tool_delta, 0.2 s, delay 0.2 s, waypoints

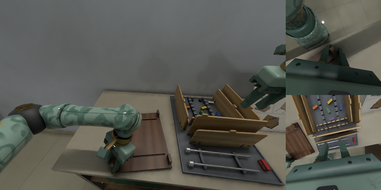R 341 215 219, 2 98 17, 99 0 -11, 34. L -114 443 128, -31 88 -35, -75 0 66, 27. Base. Head 0 39. Camera 1259, 0 63 78, 100 0 0

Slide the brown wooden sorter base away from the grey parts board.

R500500500501499499500 L500500499499499501473 B500500500
